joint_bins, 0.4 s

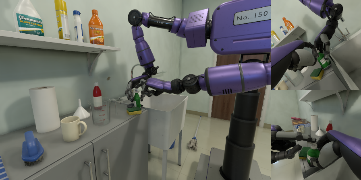R joints -48 122 -46 130 -56 -76 -147, 400 -690 943, 50 35 -79, 72 -68 15, 43, tips 26 47 217, 36 118 220, 7 115 220, -22 110 213, -48 113 191. L joints 61 -19 -102 67 22 -1 42, 431 -594 956, 0 -64 -77, 0 77 -64, 0, tips 57 -136 166, 51 -202 208, 9 -70 112, -17 -66 103, -38 -65 95. Torso joints 607. Camera 1169 -153 1193, -80 -57 -19, -58 82 -2

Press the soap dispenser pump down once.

128 128 128 128 128 128 128 43 127 127 128 128 128 128 129 127 128 128 128 128 128 128 128 127 126 124 123 129 129 128 0 128 128 128 129 129 128 128 128 128 128 128 128 128 128 128 128
